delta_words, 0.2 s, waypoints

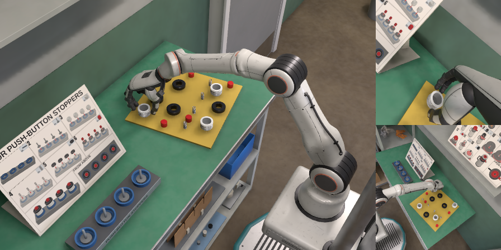R -172 1156 1144, -2 100 1, -93 -2 37, 60, tips 22 26 177, 33 108 178, 9 108 178, -14 57 94, -30 56 85. Base. Camera 1201, 0 74 67, 100 0 0

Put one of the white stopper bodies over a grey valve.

R right 0 close 10t500506500i500494500m500494500r500500500l501500499 B500500500
